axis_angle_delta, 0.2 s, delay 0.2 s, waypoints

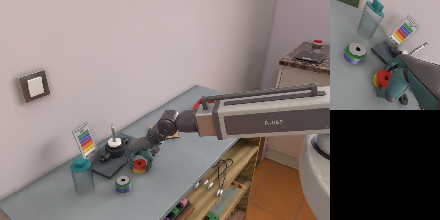R 658 8 875, 0 -1 -100, 100 -5 0, 43, tips 15 16 122, 24 74 123, 6 74 123, -8 31 75, -17 31 67. Base. Camera 328 713 1535, 27 -83 -48, -95 -31 -1

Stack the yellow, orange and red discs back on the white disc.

position: 0.0 0.0 3.0; rotation: 0.46 0.42 -0.78 0.6; gripper: 2.8; thumb: 0.1 1.8 -0.4; index: -0.1 -1.0 -0.1; middle: 0.0 -1.1 -0.3; ring: 0.0 -0.2 -0.6; little: 0.2 -0.2 -0.6
base: 0.0 0.0 0.0
